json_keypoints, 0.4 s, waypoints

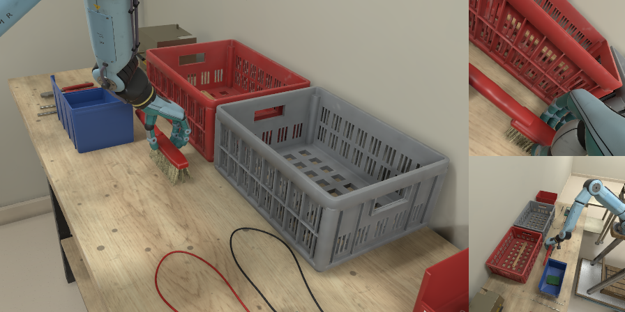R 755 236 61, 0 0 -100, 100 7 0, 33, tips 15 20 125, 21 69 126, 4 68 126, -13 67 122, -28 71 109. Camera 384 -654 601, 46 72 -51, 86 -51 5
{"arm": {"points": [754.9, 236.4, 181.2, 728.1, 234.4, 61.3, 781.0, 238.0, 61.2], "thumb": [14.9, 20.0, 125.1], "index": [21.5, 68.6, 126.1], "middle": [4.2, 67.6, 125.8], "ring": [-12.6, 66.5, 121.6], "little": [-27.6, 71.2, 109.4]}}

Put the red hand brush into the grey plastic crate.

{"arm": {"points": [755.1, 236.3, 191.6, 736.6, 234.6, 71.7, 772.9, 237.2, 71.6], "thumb": [16.9, 40.8, 119.6], "index": [20.4, 56.6, 122.5], "middle": [4.2, 61.9, 123.5], "ring": [-12.8, 62.1, 121.0], "little": [-27.7, 63.9, 109.5]}}
